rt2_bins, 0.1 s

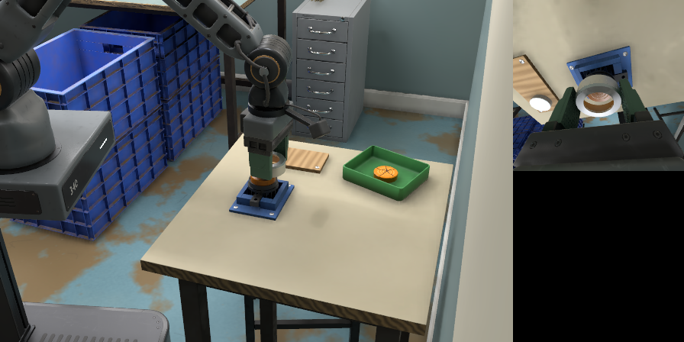R 545 -30 79, -1 0 -100, -31 -95 0, 58. Base. Camera 639 -959 623, -11 85 -52, 99 11 -2

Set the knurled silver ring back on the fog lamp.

0 125 128 127 128 128 128 125 128 128 128
